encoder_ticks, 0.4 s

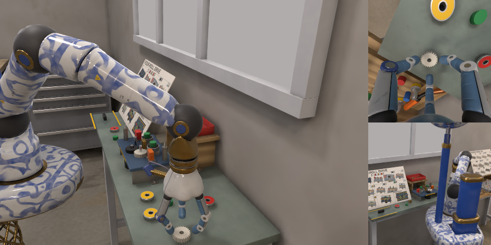R joints 41 45 28 80 -22 61 -42, 564 -216 41, 1 1 -100, 83 55 1, 47, tips 0 -31 147, 27 16 146, -28 16 147. Torso joints 493. Base. Camera 567 -746 502, -1 93 -37, 100 2 2
2515,2558,2371,2954,1797,2739,1566,47,0,-31,147,27,16,146,-28,16,147,493,0,0,2048

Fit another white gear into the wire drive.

2509,2562,2364,2965,1790,2724,1573,47,0,-31,146,27,16,146,-27,15,147,493,0,0,2048
